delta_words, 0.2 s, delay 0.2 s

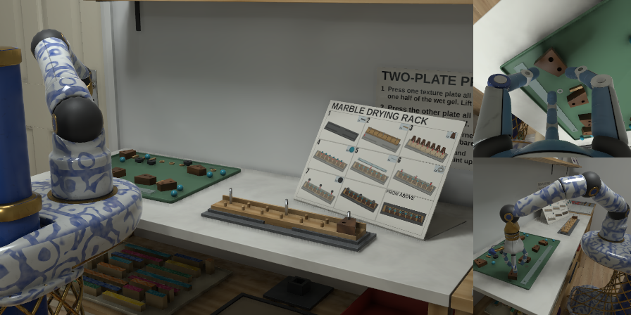R -488 534 2045, 0 100 -2, 100 0 -2, 48, tips 0 -32 146, 28 16 147, -28 16 146. Base. Camera 597, 0 26 97, 100 1 0

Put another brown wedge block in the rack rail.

R left 10 down 10 away 10 tipaway 1 cw 1 tipleft 1 close 1t500501500i500500499m500500500 B500500500
